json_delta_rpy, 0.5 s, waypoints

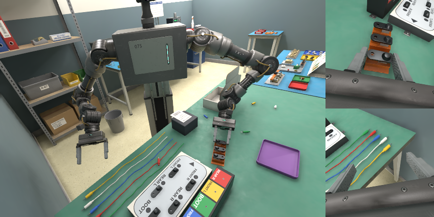R 439 -338 97, 84 7 -53, 9 -100 0, 110. L 390 288 38, 77 -41 -49, -47 -88 0, 53. Base. Camera 946 -2 645, -84 2 -54, 9 99 -11

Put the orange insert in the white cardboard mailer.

{"right": {"position": {"x": 0.2, "y": 0.2, "z": 0.0}}, "left": {"position": {"x": 0.6, "y": -0.9, "z": 12.7}, "rotation": {"roll": 0.9, "pitch": 0.4, "yaw": -1.0}, "grip": 0.59}}
